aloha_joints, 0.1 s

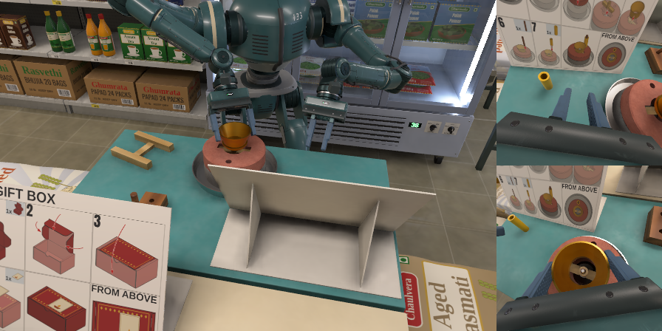R joints -39 131 32 135 -128 48 91, 461 -215 141, 67 6 -74, 12 -99 3, 91. L joints 69 22 -64 100 -133 74 36, 560 -17 143, 58 -40 -71, -56 -83 0, 30. Torso joints 315. Base. Camera 1326 -375 722, -77 17 -62, 22 98 0
[1.208, 0.381, -1.118, 1.750, -2.317, 1.284, 0.624, 0.27, -0.675, 2.293, 0.559, 2.354, -2.233, 0.843, 1.584, 0.83, 0.315, 0.000, 0.000, 0.000]

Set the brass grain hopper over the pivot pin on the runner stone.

[1.208, 0.381, -1.118, 1.750, -2.317, 1.284, 0.624, 0.27, -0.695, 2.293, 0.560, 2.355, -2.258, 0.847, 1.600, 0.67, 0.315, 0.000, 0.000, 0.000]
